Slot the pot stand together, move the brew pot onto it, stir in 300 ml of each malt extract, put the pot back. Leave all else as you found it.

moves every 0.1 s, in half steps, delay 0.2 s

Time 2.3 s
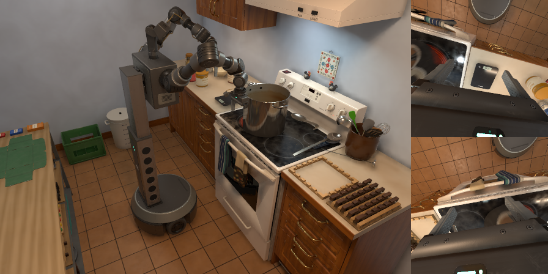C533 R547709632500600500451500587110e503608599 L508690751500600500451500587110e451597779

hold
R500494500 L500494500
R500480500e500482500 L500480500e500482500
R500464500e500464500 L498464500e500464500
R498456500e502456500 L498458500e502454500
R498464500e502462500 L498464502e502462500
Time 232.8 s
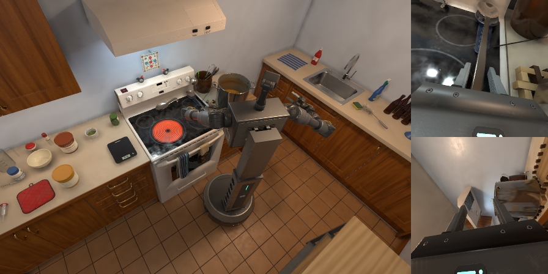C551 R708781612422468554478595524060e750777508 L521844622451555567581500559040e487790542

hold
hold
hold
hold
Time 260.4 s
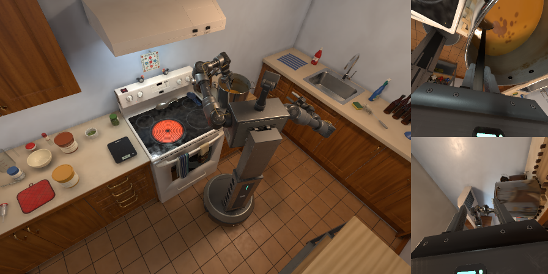C551 R708781612422468554478595524060e750777508 L575771607541591491556483581021e506706565

L558520543520508475500
L541522565527504487500
L517522574530500497500
L486518573529494509500
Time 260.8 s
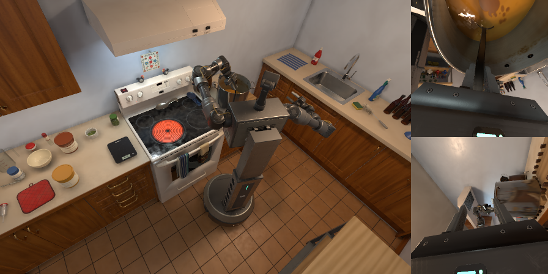C551 R708781612422468554478595524060e750777508 L587774612558582495555466576021e505716567

L458512560523488520500
L435502534515486527500
L426494509505486531500
L430488476491488529500e499448483
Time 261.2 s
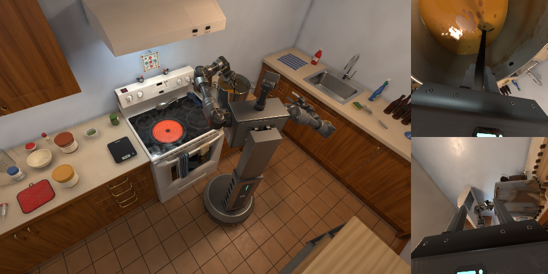C551 R708781612422468554478595524060e750777508 L584777626552585513555456571021e507717568

L444482451482492524500
L466478433475494513500
L489476426470498503500
L517480430469502491500
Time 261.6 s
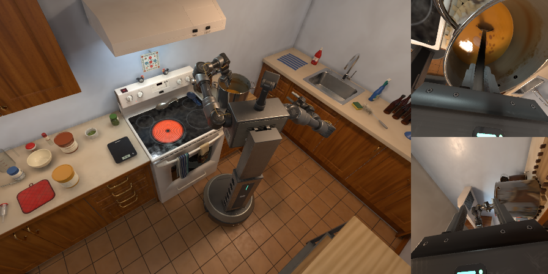C551 R708781612422468554478595524060e750777508 L571774620533594509557472577021e508707565

L540486445475504480500
L558498468483506472500
L566506491495508467500
L568514519509510469500
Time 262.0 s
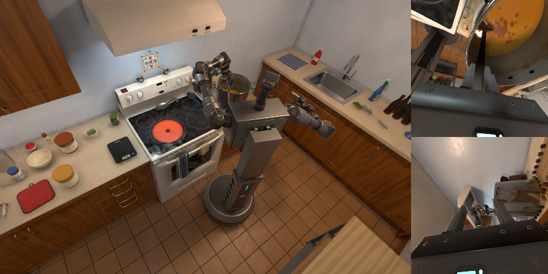C551 R708781612422468554478595524060e750777508 L575771607541591491556483581021e507706565

L558518543520508475500
L539520564527504485500
L517520574532500497500
L486516573531494509500
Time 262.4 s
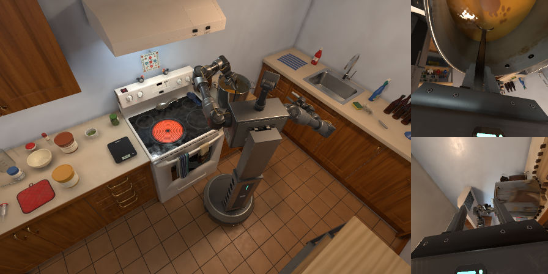C551 R707781612422468554478595524060e750777508 L587774612557582494556466576021e506716568

L458510560524488518500
L437502535513486525500
L427496507504486528500e500452487
L430488476491488529500
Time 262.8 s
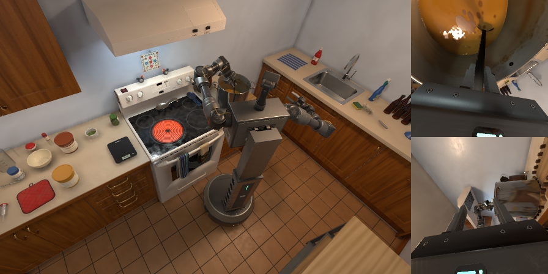C551 R708781612422468554478595524060e750777508 L584777626551585513555456571021e508717568

L442482451482492524500
L466478433474496515500
L489476426472498504500
L517480430471500491500
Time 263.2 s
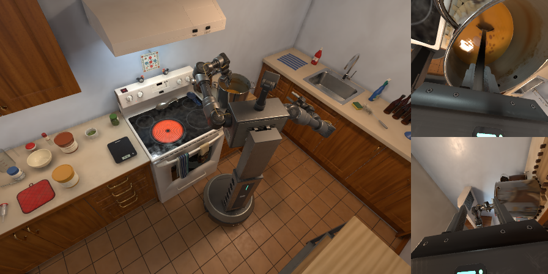C551 R708781612422468554478595524060e750777508 L570774620534594509557472578021e508707566

L538486443475504480500
L558496468483508472500
L567506491493508467500
L567514520507508469500
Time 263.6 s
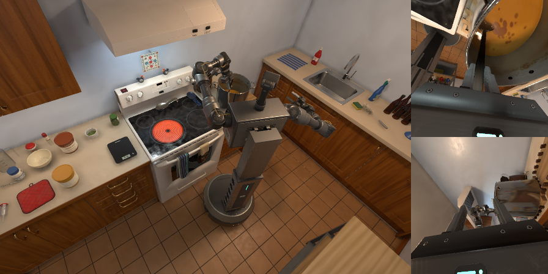C551 R708781612422468554478595524060e750777508 L575771607540591491556483581021e506706565

L558518543520508475500
L539520562529504486500
L518520572532500497500
L485516571529494509500
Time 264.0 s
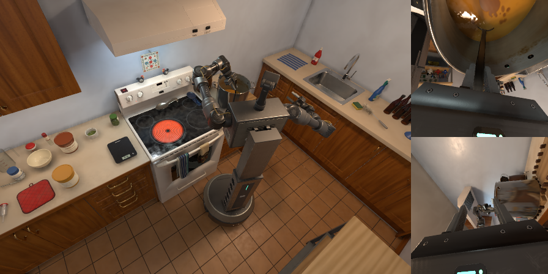C551 R708781612422468554478595524060e750777508 L587774612557582494556466576021e506716568

L458510560524490518500
L436502537513486525500
L426494509504486528500
L428488476491488529500e495446482
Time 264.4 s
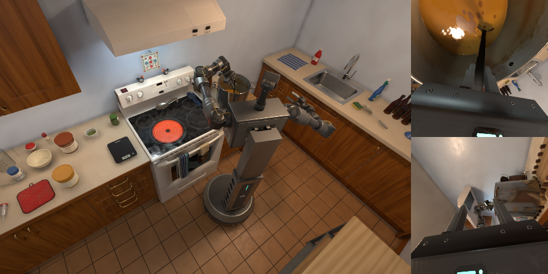C551 R708781612422468554478595524060e750777508 L584777626551585513555456571021e507717568

L442482451482492524500
L466478433474494515500
L491478426472498504500e499470489
L519480431471502491500e496484493
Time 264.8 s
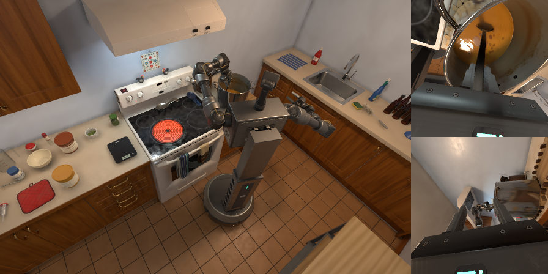C551 R708781612422468554478595524060e750777508 L570774620534594509556472578021e507708566

L538486443475504480500e492504500
L559496466483506472500
L567506491495508467500
L565514520509510469500
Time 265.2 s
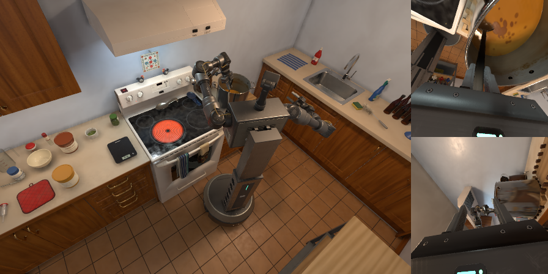C551 R708781612422468554478595524060e750777508 L575771607541591491556483581021e506704564

L556518542520508475500
L532516560527504487500
L509514567527498500500
L485510556522494509500
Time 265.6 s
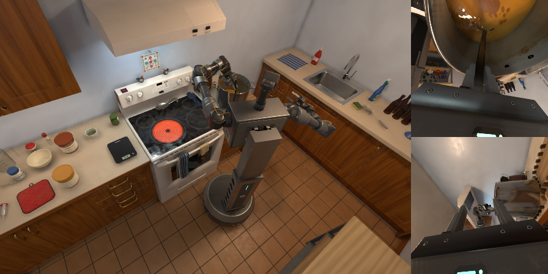C551 R708781612422468554478595524060e750777508 L587774612557582495556466576021e505714567

L471506539517494514500
L471502520509494511500
L476500509503496509500
L489498503501498504500
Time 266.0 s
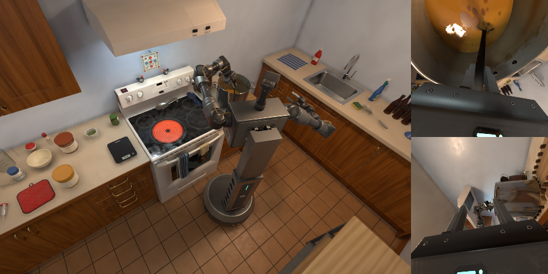C551 R708781612422468554478595524060e750777508 L585776622553584507556459572021e507714568

hold
L500500500
hold
hold
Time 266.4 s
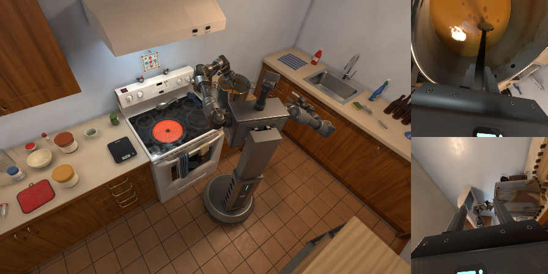C551 R708781612422468554478595524060e750777508 L582776623550586510556460573021e508713567

hold
L493496504499496502500
L488492507498494506500
L477490506500494508500
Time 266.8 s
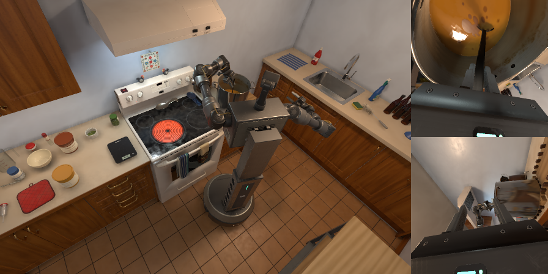C551 R708781612422468554478595524060e750777508 L582776623550586510556460573021e507713567

L471492498499494510500
L467490484495494511500
L470486468488496511500
L484484457484500505500
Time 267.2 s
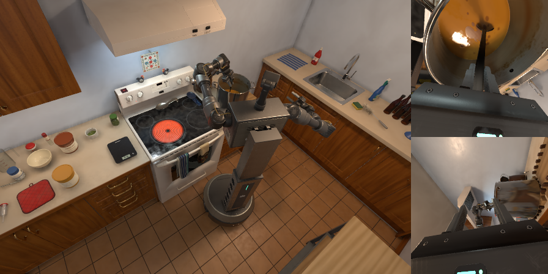C551 R708781612422468554478595524060e750777508 L577774624543589511555464576021e508710567

L503486451482502499500
L523488453483504488500
L535494461482504482500
L544500474488506478500
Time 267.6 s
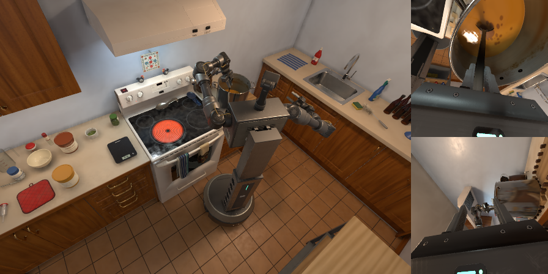C551 R708781612422468554478595524060e750777508 L575771615541591500555475579021e508707565

L548504487494508479500
L544508505503508482500
L540510521509506484500
L523512534515502492500
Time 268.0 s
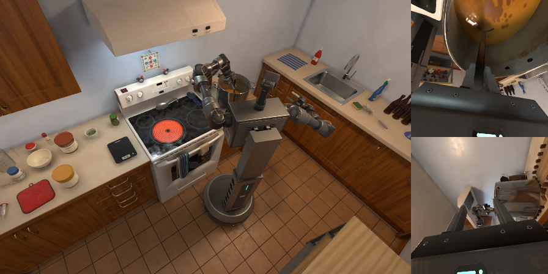C551 R707781612422468554478595524060e750777508 L584772610553584491556473579021e506712567

L505510539517498499500
L484504537517496507500
L468498530513494512500
L454492515507492517500
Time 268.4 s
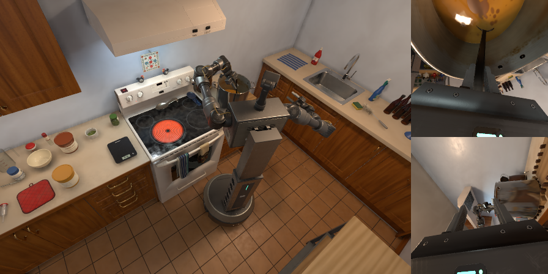C551 R708781612422468554478595524060e750777508 L588774617557582499555463575021e508716568

L447490496500490519500
L448488478492492520500
L454484465486492519500
L470484455481496513500
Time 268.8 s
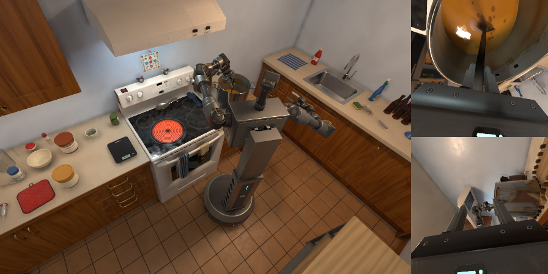C551 R708781612422468554478595524060e750777508 L579773619546589505555467577021e507711567

L486486452479498506500
L503490455480500496500
L517494464484502491500
L527500479490502484500
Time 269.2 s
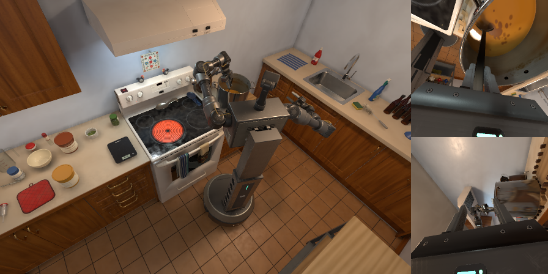C551 R708781612422468554478595524060e750777508 L574770610539592494555483582021e508706565

L535502496499504483500
L533506514507504483500
L529508530514504488500
L516510543521502494500
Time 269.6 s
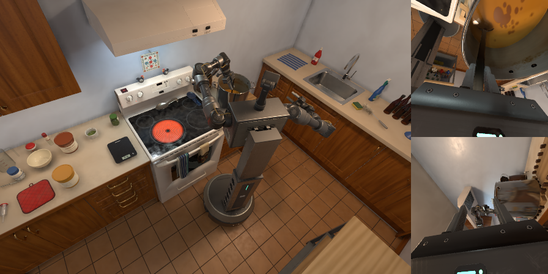C551 R708781612422468554478595524060e750777508 L579770607548587488555481581021e506710566

L504510549523500501500
L483508549520498508500
L468506544519494514500
L455502530514492517500
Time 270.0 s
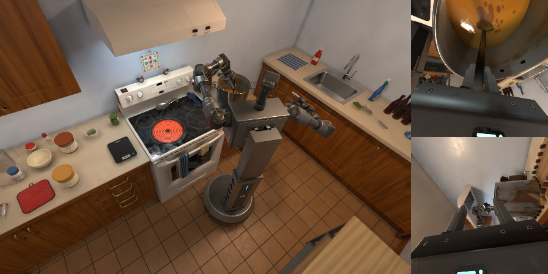C551 R708781612422468554478595524060e750777508 L582773616550587500555468577021e507713567

L452498513507492519500e501470490
L454494492499492518500
L461490478493494517500
L477488466486496510500
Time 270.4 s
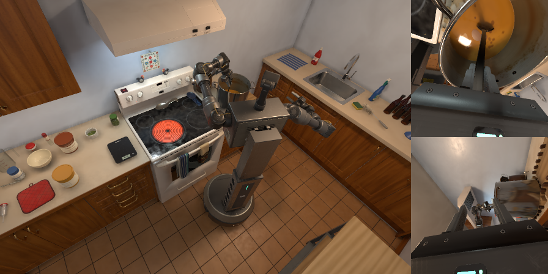C551 R708781612422468554478595524060e750777508 L573773621539592509555469578021e508709566

L493488460484500504500
L513490464485502493500
L528492471488504486500
L540498485493504481500
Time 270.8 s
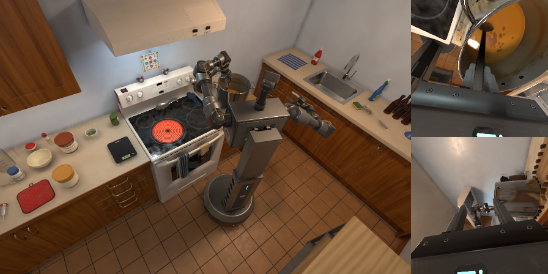C551 R708781612422468554478595524060e750777508 L570771615533594501555480581021e508704565

L546502501500506479500
L546510520508506480500
L543512536516506482500
L532516547521504487500
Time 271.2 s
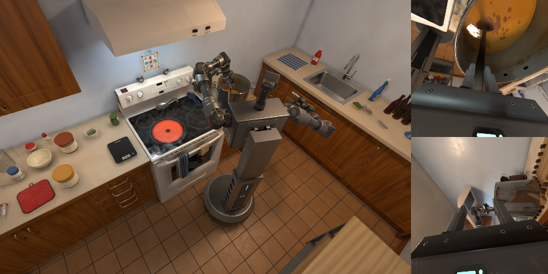C551 R708781612422468554478595524060e750777508 L578771613545589496555476580021e507708566

L517516553523502494500
L497512551520498502500
L480508544517494507500
L467504525509492511500
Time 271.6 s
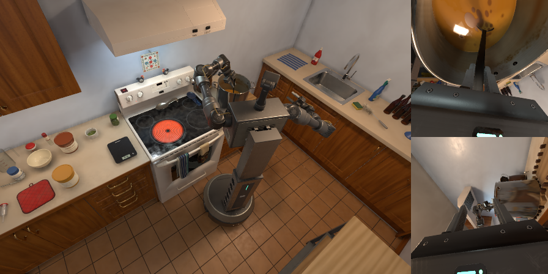C551 R708781612422468554478595524060e750777508 L583774623551586507555461574021e508714568

L461498505504494514500
L464490483496494513500
L471484466490496512500
L483484453484498505500
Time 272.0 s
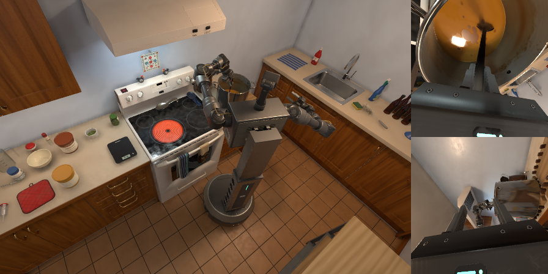C551 R708781612422468554478595524060e750777508 L577775627543589514555462574021e509712568

L499482448479500500500
L518486449480504492500e495494496
L532490457482506484500e494506500
L540498471487506481500
